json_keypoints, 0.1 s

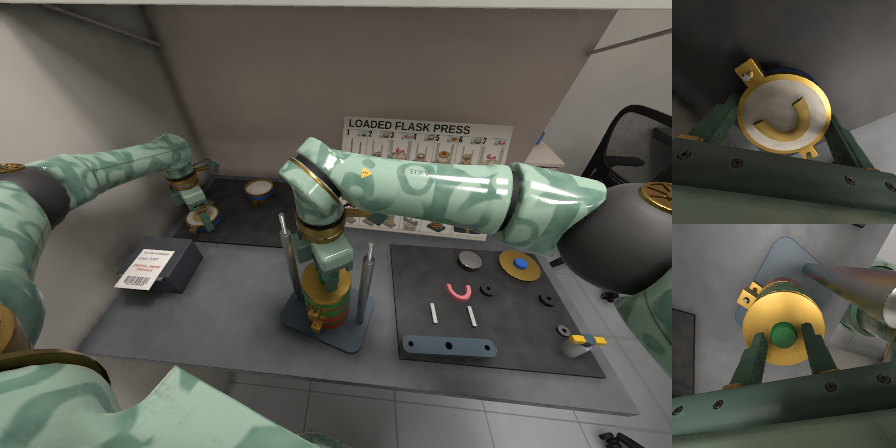R 355 146 153, 0 -1 -100, -66 -75 1, 40. L 466 595 27, -1 1 -100, -46 -89 -1, 92. Base. Camera 133 32 537, 64 27 -72, 39 -92 0
{"right": {"points": [354.4, 147.0, 273.5, 374.8, 168.3, 153.3, 334.7, 123.1, 153.7]}, "left": {"points": [467.2, 593.6, 146.6, 440.6, 545.7, 26.1, 492.3, 644.8, 27.1]}, "base": [0.0, 0.0, 0.000]}

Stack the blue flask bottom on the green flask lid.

{"right": {"points": [358.3, 146.5, 289.7, 378.9, 167.7, 169.6, 338.5, 122.7, 169.9]}, "left": {"points": [467.0, 592.8, 168.4, 443.0, 549.4, 47.9, 490.0, 639.5, 48.9]}, "base": [-0.1, 0.0, 0.000]}
